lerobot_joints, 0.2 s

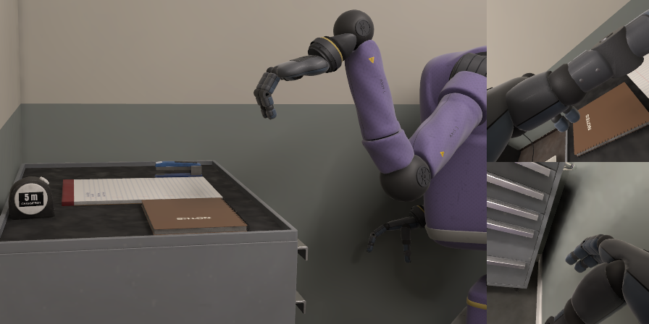R joints -13 5 -33 107 4 -35 14, 320 9 715, 7 41 -91, 93 31 21, 83, tips 17 -11 104, 26 92 107, 7 92 107. L joints 20 50 57 115 18 -111 9, 297 693 1140, 15 21 -97, -52 -81 -26, 38, tips 107 0 26, 26 -54 106, 7 -54 106. Torso joints 339. Camera -303 1782 1259, 51 -84 -16, -85 -52 2
{"right_j1.pos": -13.0, "right_j2.pos": 5.2, "right_j3.pos": -32.8, "right_j4.pos": 106.8, "right_j5.pos": 3.6, "right_j6.pos": -35.2, "right_j7.pos": 14.4, "right_grip.pos": 100, "right_thumb_x.pos": 16.7, "right_thumb_y.pos": -10.8, "right_thumb_z.pos": 104.2, "right_index_x.pos": 26.3, "right_index_y.pos": 91.8, "right_index_z.pos": 106.6, "right_middle_x.pos": 7.2, "right_middle_y.pos": 91.8, "right_middle_z.pos": 106.6, "left_j1.pos": 20.1, "left_j2.pos": 50.4, "left_j3.pos": 57.4, "left_j4.pos": 115.0, "left_j5.pos": 18.4, "left_j6.pos": -111.5, "left_j7.pos": 8.9, "left_grip.pos": 46, "left_thumb_x.pos": 107.2, "left_thumb_y.pos": -0.5, "left_thumb_z.pos": 26.5, "left_index_x.pos": 26.3, "left_index_y.pos": -53.8, "left_index_z.pos": 106.5, "left_middle_x.pos": 7.2, "left_middle_y.pos": -53.8, "left_middle_z.pos": 106.5, "t1.pos": 339.0}

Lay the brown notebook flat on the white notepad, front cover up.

{"right_j1.pos": -13.6, "right_j2.pos": 5.0, "right_j3.pos": -32.7, "right_j4.pos": 109.2, "right_j5.pos": 2.9, "right_j6.pos": -36.3, "right_j7.pos": 14.0, "right_grip.pos": 100, "right_thumb_x.pos": 16.7, "right_thumb_y.pos": -10.8, "right_thumb_z.pos": 104.2, "right_index_x.pos": 26.3, "right_index_y.pos": 91.7, "right_index_z.pos": 106.6, "right_middle_x.pos": 7.2, "right_middle_y.pos": 91.7, "right_middle_z.pos": 106.6, "left_j1.pos": 22.9, "left_j2.pos": 54.6, "left_j3.pos": 57.3, "left_j4.pos": 113.9, "left_j5.pos": 20.4, "left_j6.pos": -114.4, "left_j7.pos": 9.4, "left_grip.pos": 46, "left_thumb_x.pos": 107.1, "left_thumb_y.pos": -0.2, "left_thumb_z.pos": 26.3, "left_index_x.pos": 26.3, "left_index_y.pos": -53.7, "left_index_z.pos": 106.5, "left_middle_x.pos": 7.2, "left_middle_y.pos": -53.7, "left_middle_z.pos": 106.5, "t1.pos": 314.0}
